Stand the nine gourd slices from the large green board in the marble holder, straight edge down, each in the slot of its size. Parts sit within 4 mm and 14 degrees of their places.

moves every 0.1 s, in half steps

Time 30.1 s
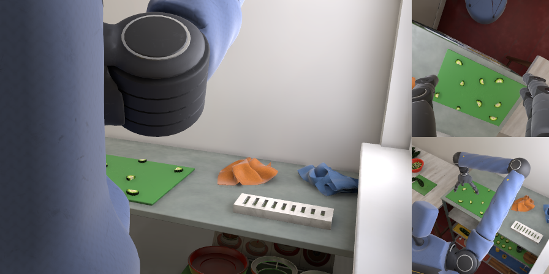C515 R424559555500600500400500497152t500408677i515590678m485590678e521447510

R498498497
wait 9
R497492499
R497482499e501488502
R498468497e500474504
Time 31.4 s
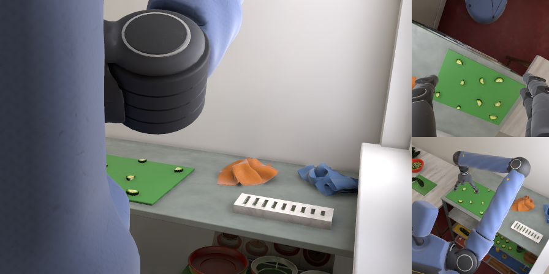C515 R425556555500600500400500497152t500408677i515590678m485590678e521445510

R497456495e502462503
R498446497e500456500
R498444497e502456499
R498448497e501460502
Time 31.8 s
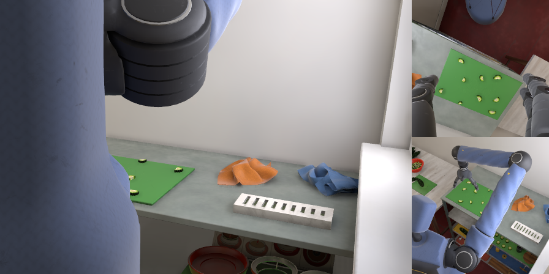C515 R425546555500600500400500497152t500408677i515590678m485590678e521436509

R496456498e500464504
R497458499e499462503
R496458498e499462503
R498456497e501462502
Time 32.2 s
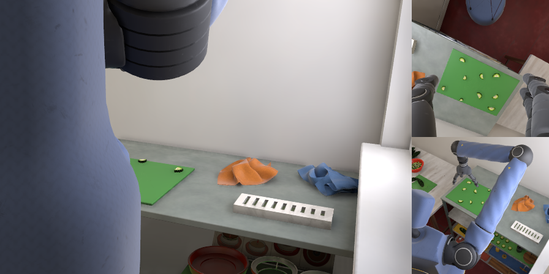C515 R424537555500600500400500497152t500408677i515590678m485590678e521427509

R498456497e502464503
R498456497e502464503
R498456497e502462503
R498462497e500464504
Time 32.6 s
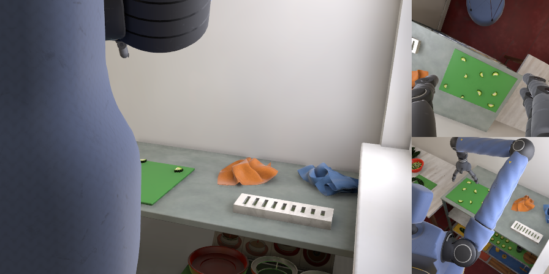C515 R425528555500600500400500497152t500408677i515590678m485590678e521418509

R496474498e500474507
hold
hold
hold
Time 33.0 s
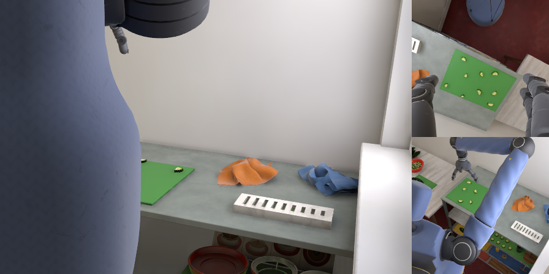C515 R424526555500600500400500497152t500408677i515590678m485590678e521414510

hold
hold
R504510509500498500500t500506500i500494500m500494500
R510526527500494500500t500512500i500488500m500488500
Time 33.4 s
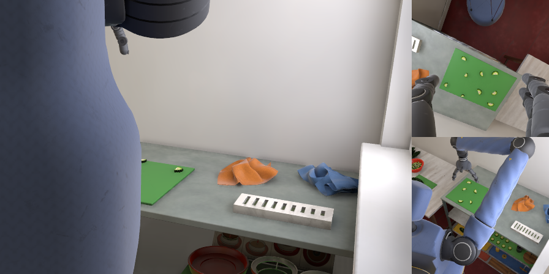C515 R425528557500600500400500496151t500412677i515586679m485586679e521415510

R519550552500488500500t500511500i500489500m500489500
R526566566502480499500t500509499i500490499m500490499
R531576578502472499500t500507499i500489499m500489499e492542529
R531582582503468501500t500506500i500489500m500489500e489544531
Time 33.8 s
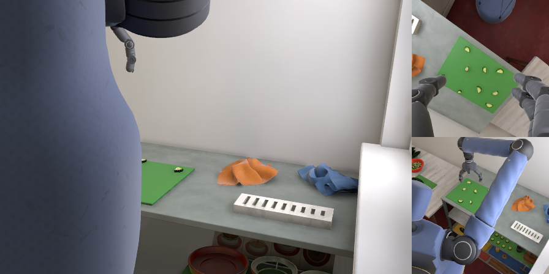C515 R431543572500600499402500480123t500425676i515571678m485571678e520422516

R531582582503468501500t500506500i500488500m500488500e487548532
R533582581503466501500t500507500i500488500m500488500e486550533
R534584583503466501500t500508500i500488500m500488500e481552534
R533582581503466501500t500508500i500488500m500488500e480560535
